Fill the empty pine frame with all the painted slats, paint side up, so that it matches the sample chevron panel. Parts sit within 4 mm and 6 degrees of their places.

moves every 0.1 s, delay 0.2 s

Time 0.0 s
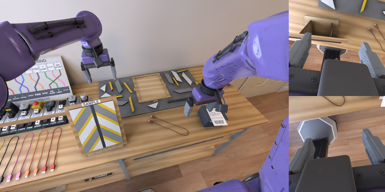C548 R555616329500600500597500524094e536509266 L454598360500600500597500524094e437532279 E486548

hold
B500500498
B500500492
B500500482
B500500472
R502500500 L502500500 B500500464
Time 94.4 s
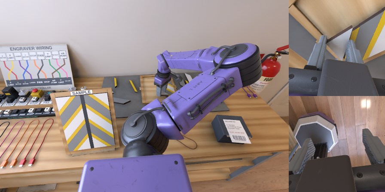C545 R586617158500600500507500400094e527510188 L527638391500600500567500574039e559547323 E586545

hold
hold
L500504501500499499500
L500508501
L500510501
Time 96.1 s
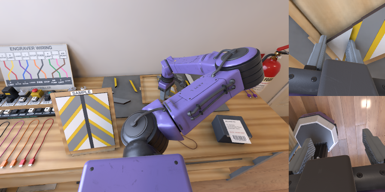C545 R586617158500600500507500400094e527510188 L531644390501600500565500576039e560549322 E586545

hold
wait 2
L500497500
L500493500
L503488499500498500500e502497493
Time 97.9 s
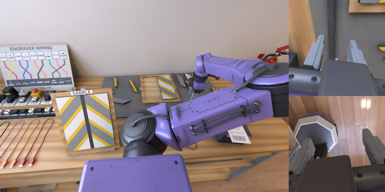C545 R586617158500600500507500400094e527510188 L569633377500600501508499600046e565546300 E586545

hold
hold
hold
hold
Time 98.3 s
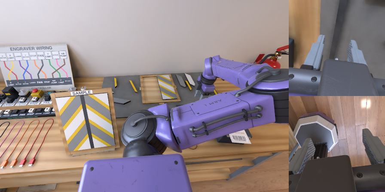C545 R586617158500600500507500400094e527510188 L576634375500600500496500600046e566548297 E586545

L500506500500501500500
L501514500500501500479
L501522500
L500525500
L499522500
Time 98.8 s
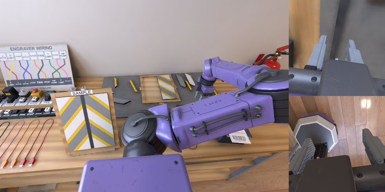C545 R586617158500600500507500400094e527510188 L576637375500600500497500600026e567549298 E586545

L500517500
L500511500
L500508500
hold
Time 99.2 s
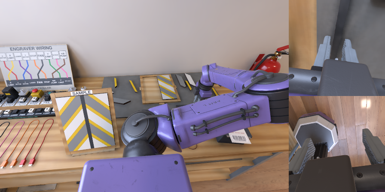C545 R586617158500600500507500400094e527510188 L576644375500600500497500600025e568552300 E586545

L500503500
Le501504498
L500500500500500500486
hold
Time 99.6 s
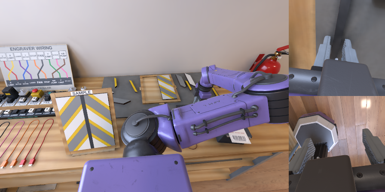C545 R586617158500600500507500400094e527510188 L576646375500600500497500600025e568553300 E586545

hold
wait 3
L500497500
L500493500
L500487500
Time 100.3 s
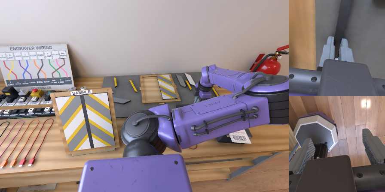C545 R586617158500600500507500400094e527510188 L576646375500600500497500600013e568554300 E586545

L499483500501501500500
L494481504501505500500
L486483510500511500500
L472487521499523500500e496495518
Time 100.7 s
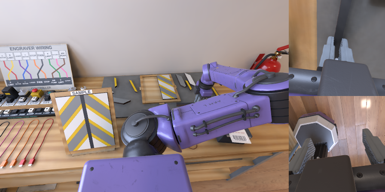C545 R586617158500600500507500400094e527510188 L576641375500600500498500600013e568552299 E586545

L459491532499534500500
L449493540500542500500
L445492542500545500500e488498542
L443493543501547500500e485500544
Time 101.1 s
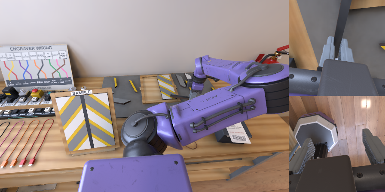C545 R586617158500600500507500400094e527510188 L566637383500600500527500596013e566549304 E586545

L442496543501547500500e483503545
L442500544501547500500e479505548
L443503543500546500500e476507548
L445506541500544501500e474510546
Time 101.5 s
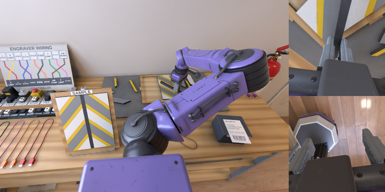C545 R586617158500600500507500400094e527510188 L546635398501600500574500567013e561549319 E586545

L451507537501541500500e474511541
L462507528501532500500
L475506519501522500500
L487503510
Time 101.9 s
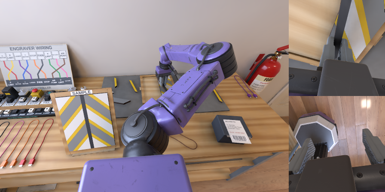C545 R586617158500600500507500400094e527510188 L528637412501600499598500522013e552552336 E586545

hold
hold
hold
L501504500500501500500
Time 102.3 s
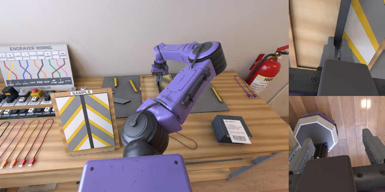C545 R586617158500600500507500400094e527510188 L523638416500600500600500508013e548554342 E586545

L501508500
L500510500
L500509500
L500507500
L500506499
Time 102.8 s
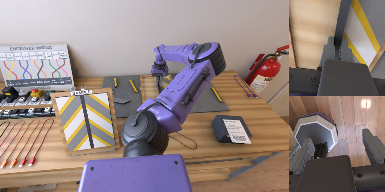C545 R586617158500600500507500400094e527510188 L523640416500600500600500507013e548555342 E586545

L500505500
L500505500
L502504500
L503502500500500500497
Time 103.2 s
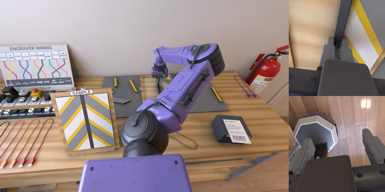C545 R586617158500600500507500400094e527510188 L523643416500600500600500507013e548556343 E586545

hold
hold
hold
hold
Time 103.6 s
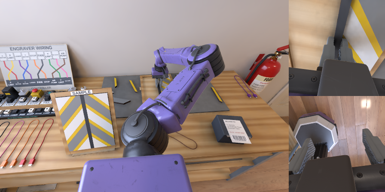C545 R586617158500600500507500400094e527510188 L524644416500600500600500507013e548556343 E586545

hold
L500500500500500500507
hold
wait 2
L500497500
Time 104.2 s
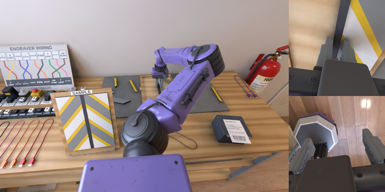C545 R586617158500600500507500400094e527510188 L524644416500600500600500507020e548556343 E586545

L500493500
L496488499500503500500
L489485498500507500500
L473486497500515500540e495493501
L455490495500525500540e490495507
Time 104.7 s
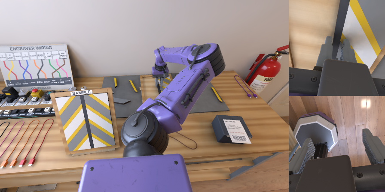C545 R586617158500600500507500400094e527510188 L523642416500600500600500506020e548555342 E586545

L438494493500534500540e484498513
L430494492500539500540
L426494492500541500540
L425494491500542500526e471500520
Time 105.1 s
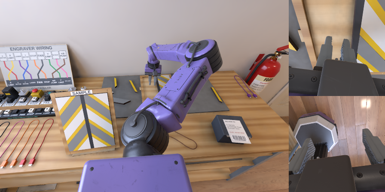C545 R586617158500600500507500400094e527510188 L510638414500600500598500481020e545553344 E586545

L425496491500542500500
L426498491500542501500
L426501491501542501500
L425503491501542501500e461514521
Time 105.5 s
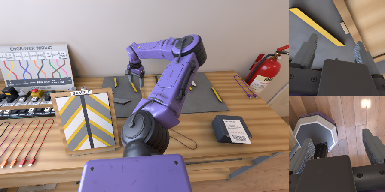C545 R586617158500600500507500400094e527510188 L485636412501600500577499436072e535553351 E586545

L427505491500541500500e459518520
L432507492500539500500e458523519
L444508494500533500500e463520514
L459507495501524501500
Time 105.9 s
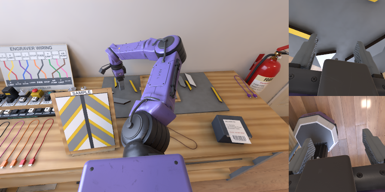C545 R586617158500600500507500400094e527510188 L459637409500600500536500407072e521556359 E586545

L476504497501514501500
L489501499
hold
hold
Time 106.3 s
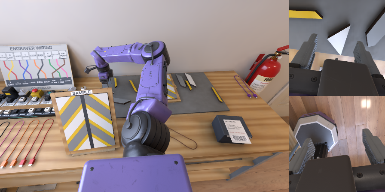C545 R586617158500600500507500400094e527510188 L442639407500600499504499400072e510562363 E586545

hold
L500500500
L500503500500500500480
L500509500
L499514500
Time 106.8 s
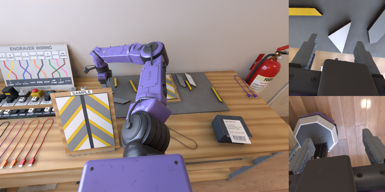C545 R586617158500600500507500400094e527510188 L441639407500600500503500400072e510563363 E586545

L499515500
L500512500
L500509500
L500506500
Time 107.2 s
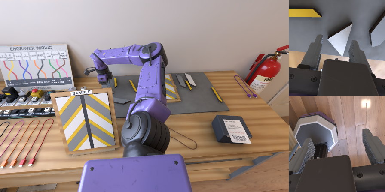C545 R586617158500600500507500400094e527510188 L441643407500600500503500400052e509564363 E586545

hold
hold
hold
L500500499500500500485
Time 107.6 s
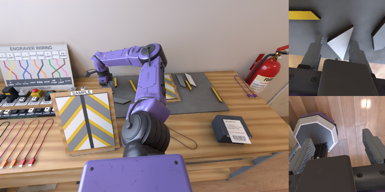C545 R586617158500600500507500400094e527510188 L441646407500600500503500400052e508565364 E586545

hold
hold
hold
hold
